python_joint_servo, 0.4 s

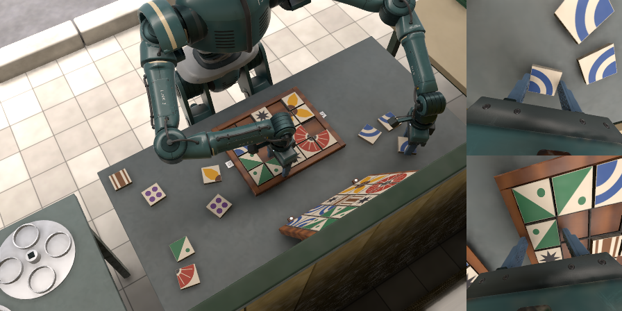R joints 68 25 -84 100 70 -90 -15, 417 -56 34, 0 0 -100, -100 0 0, 70. L joints 84 41 -105 62 -85 71 -109, 568 338 23, 0 1 -100, -77 64 0, 55. Torso joints 422. Base. Camera 926 -475 1220, -44 23 -87, 51 86 -3
right.servo_j([1.183, 0.433, -1.469, 1.751, 1.218, -1.568, -0.266])
right.gripper.move(0.070)
left.servo_j([1.469, 0.716, -1.837, 1.082, -1.491, 1.241, -1.897])
left.gripper.move(0.055)
torso.move(0.422)
base.move(0.000, 0.000, 0.000)

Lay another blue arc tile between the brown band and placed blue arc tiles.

right.servo_j([1.222, 0.546, -1.445, 1.807, 1.272, -1.579, -0.326])
left.servo_j([1.586, 0.773, -1.882, 1.344, -1.503, 1.279, -1.598])
left.gripper.move(0.047)
